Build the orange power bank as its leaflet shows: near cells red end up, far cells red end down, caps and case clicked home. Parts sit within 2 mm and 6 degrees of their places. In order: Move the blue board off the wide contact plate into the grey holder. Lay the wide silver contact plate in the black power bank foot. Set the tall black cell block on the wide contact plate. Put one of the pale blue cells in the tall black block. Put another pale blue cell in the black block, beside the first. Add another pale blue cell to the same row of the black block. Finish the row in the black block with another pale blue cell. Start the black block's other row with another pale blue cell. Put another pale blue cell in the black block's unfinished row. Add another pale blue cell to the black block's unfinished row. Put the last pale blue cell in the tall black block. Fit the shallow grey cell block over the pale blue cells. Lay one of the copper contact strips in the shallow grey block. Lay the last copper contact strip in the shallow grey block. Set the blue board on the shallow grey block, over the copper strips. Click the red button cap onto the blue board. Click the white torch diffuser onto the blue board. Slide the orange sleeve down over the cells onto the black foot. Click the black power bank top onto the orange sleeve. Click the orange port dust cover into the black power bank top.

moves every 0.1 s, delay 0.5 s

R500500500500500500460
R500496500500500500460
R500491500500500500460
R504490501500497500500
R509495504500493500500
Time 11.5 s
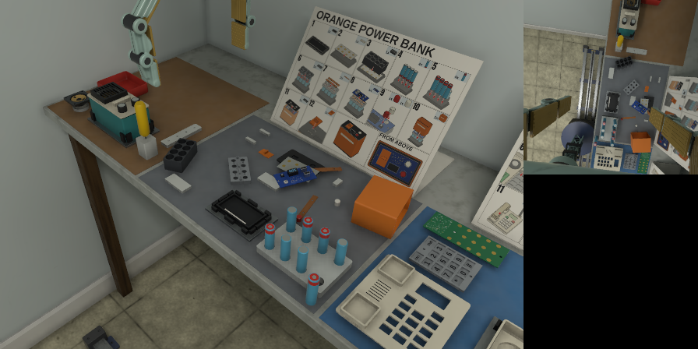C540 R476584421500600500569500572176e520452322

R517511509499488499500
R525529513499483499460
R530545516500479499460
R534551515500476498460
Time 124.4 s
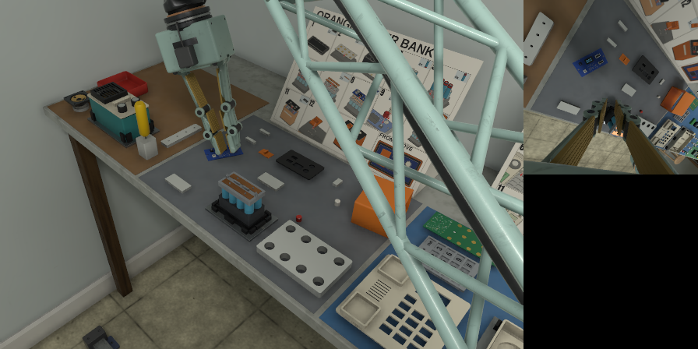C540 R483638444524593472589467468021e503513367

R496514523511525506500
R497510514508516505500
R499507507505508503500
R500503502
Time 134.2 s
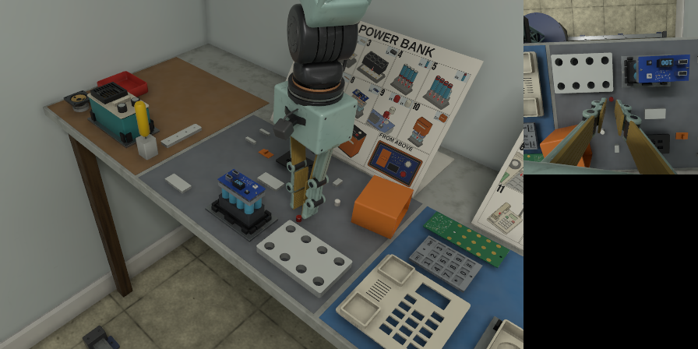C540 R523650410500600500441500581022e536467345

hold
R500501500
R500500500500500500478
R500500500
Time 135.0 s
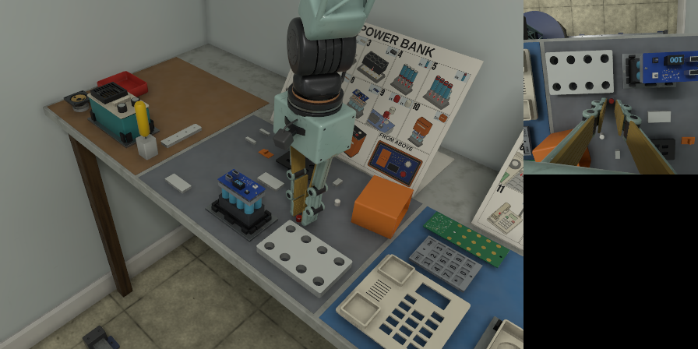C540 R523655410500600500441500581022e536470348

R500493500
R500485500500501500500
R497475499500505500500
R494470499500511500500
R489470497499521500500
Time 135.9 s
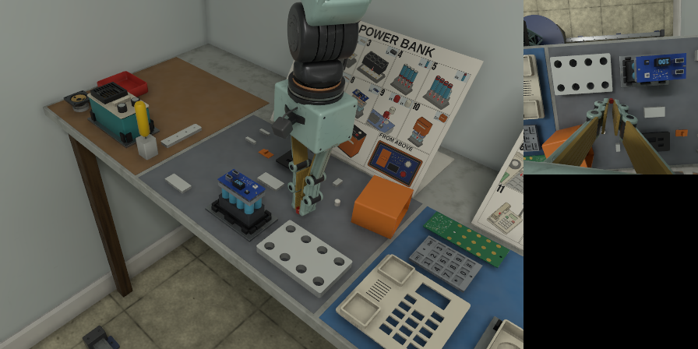C540 R523648410500600501446500584010e536467345

R481485495499538501500
R481484495499538501500
R481484495499539501500
R480485495500540500500
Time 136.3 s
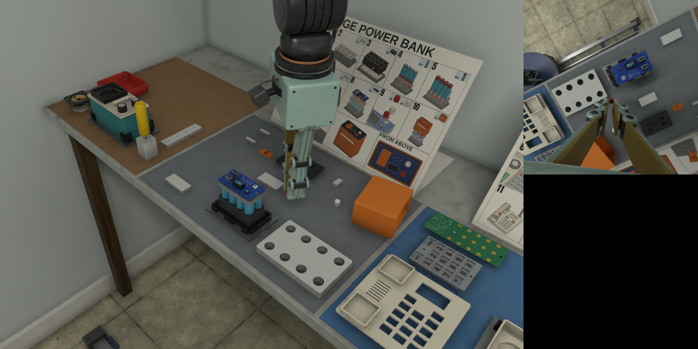C540 R516637408500600501487500599010e534460337

R480484495500540500500
R481486494500538500500
R483490495499536501500
R485500496499530501500
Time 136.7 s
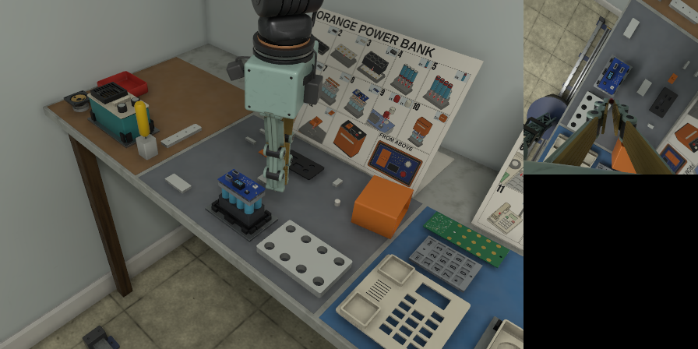C540 R508630406500600500542500591010e530457332

R489511498499521501500
R494518499500512501500
R498518499500505501500
R499512499
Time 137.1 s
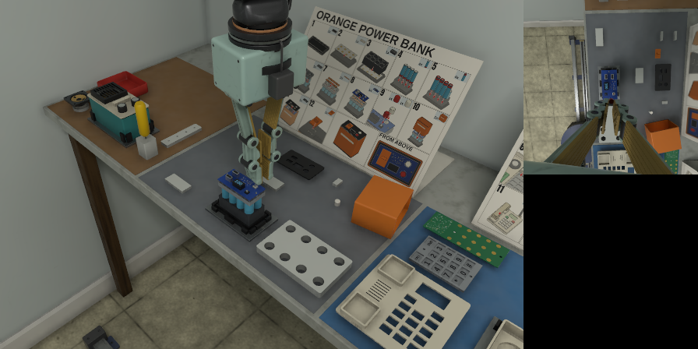C540 R500624404501600501584499554010e527454327

hold
hold
hold
hold
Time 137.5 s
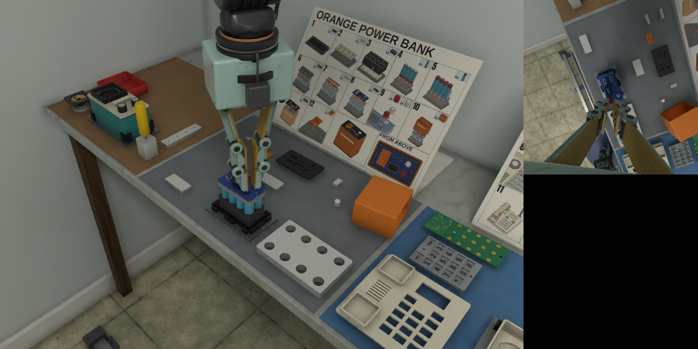C540 R496629403500600499596500529010e524456329

hold
hold
hold
R500503499
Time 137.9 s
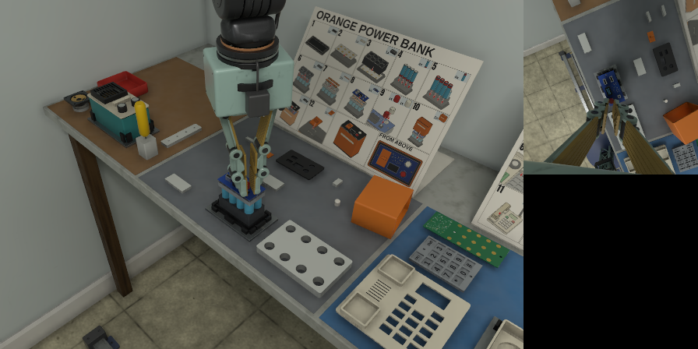C540 R496631403500600500596500529010e523457330

R500505499501501499500
R500506500
R500504500501500499500
R500505499505500495500
R498505498509500492500
R497506498508500493500
R499507500
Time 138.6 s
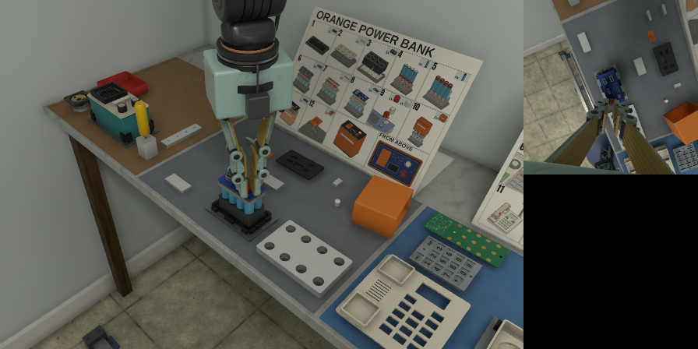C540 R496632403500600500596500528010e523458331

R500508501
R500510501
hold
hold
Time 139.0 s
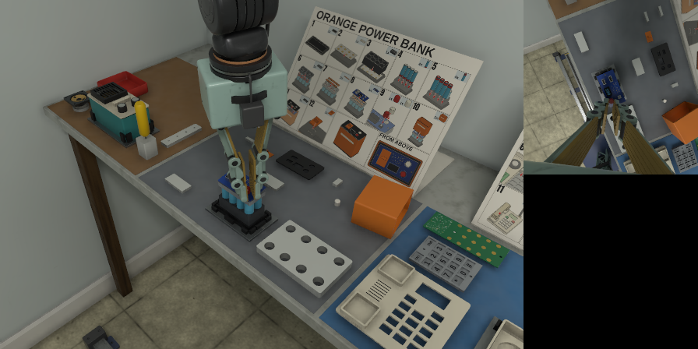C540 R496634402506600506596493528010e519457329

R500506500
R500502500
hold
R501502500499500500510
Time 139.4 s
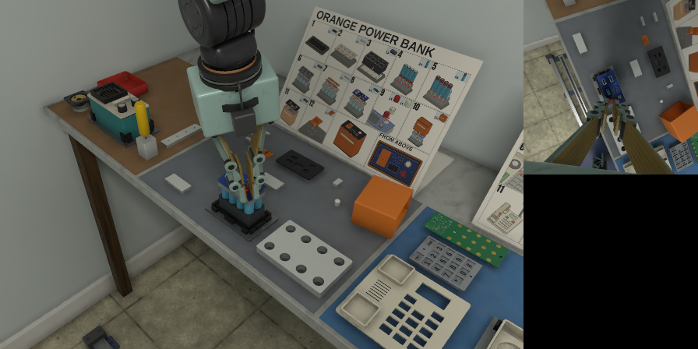C540 R495634402509599510596489527010e517457328

R501501500500500500509
hold
R500501500
hold
hold
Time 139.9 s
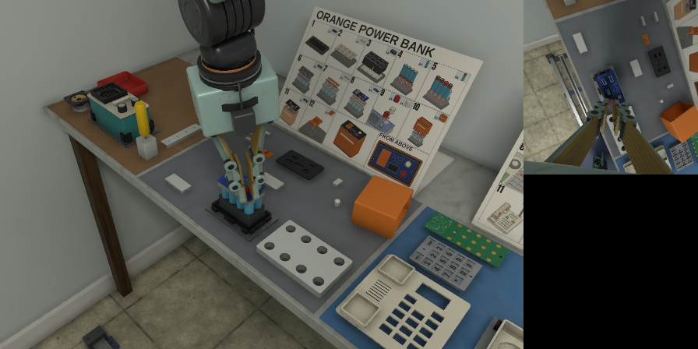C540 R495634402509599509596489527010e517457328

hold
hold
hold
R500494500
